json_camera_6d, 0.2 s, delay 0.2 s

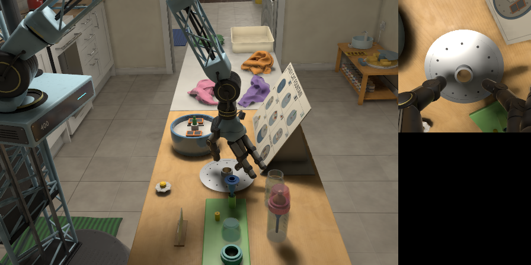R 98 97 1269, 3 86 51, 77 30 -57, 65, tips 0 -46 176, 30 124 158, 0 43 178, -30 123 158. Base. Camera 804, -5 -86 -51
{"arm": {"position": [0.098, 0.097, 1.269], "rotation": [0.643, -0.406, 0.649, 0.765, 0.303, -0.568], "gripper": 0.065, "thumb": [0.000, -0.046, 0.176], "index": [0.030, 0.124, 0.158], "middle": [0.000, 0.043, 0.178], "ring": [-0.030, 0.123, 0.158]}, "base": [0.000, 0.000, 0.000]}

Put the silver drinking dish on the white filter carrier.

{"arm": {"position": [0.099, 0.127, 1.287], "rotation": [0.643, -0.409, 0.648, 0.765, 0.301, -0.569], "gripper": 0.058, "thumb": [0.000, -0.042, 0.176], "index": [0.030, 0.125, 0.157], "middle": [0.000, 0.040, 0.178], "ring": [-0.030, 0.124, 0.158]}, "base": [0.000, 0.000, 0.000]}
